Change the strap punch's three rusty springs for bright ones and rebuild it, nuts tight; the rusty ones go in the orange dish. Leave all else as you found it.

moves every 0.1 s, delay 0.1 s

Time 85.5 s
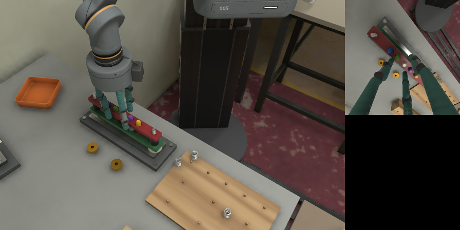C550 R464660382501600500558500581051e480533403

hold
hold
hold
hold
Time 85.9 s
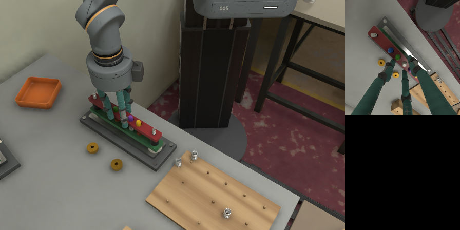C550 R464660382500600500558500581041e480533403

hold
hold
R500495500
R500489500
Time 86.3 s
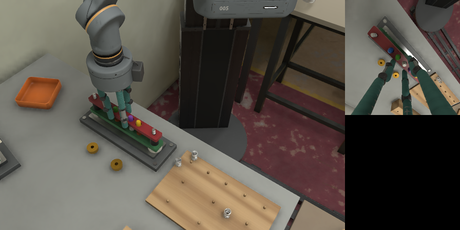C550 R464660382500600500558500581041e480533403

R500483500
R500480500
R498481497
R494484492
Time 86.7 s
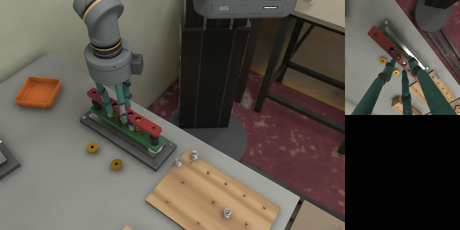C550 R464653382500600500558500581041e483529407

R487491482
R479496471
R474499463
R472501460
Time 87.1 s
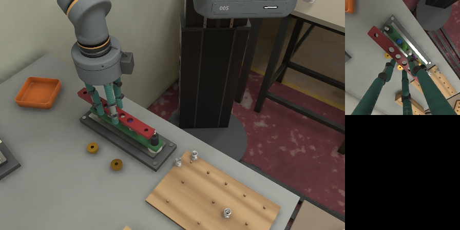C550 R459649374501600501558499581041e482531405

R472505461
R473511463
R477522468
R482533475
